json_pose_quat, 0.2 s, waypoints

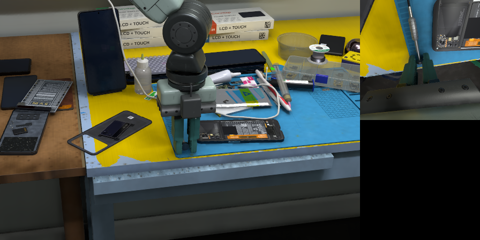R 609 -127 16, 0 0 -100, 100 1 0, 16. Camera 412 -1023 584, 18 85 -49, 98 -20 1
{"arm": {"position": [0.609, -0.127, 0.016], "rotation": [0.001, -0.705, -0.709, 0.000], "gripper": 0.016}}

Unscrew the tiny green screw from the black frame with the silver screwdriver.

{"arm": {"position": [0.606, -0.126, 0.024], "rotation": [0.034, -0.719, -0.693, -0.038], "gripper": 0.015}}
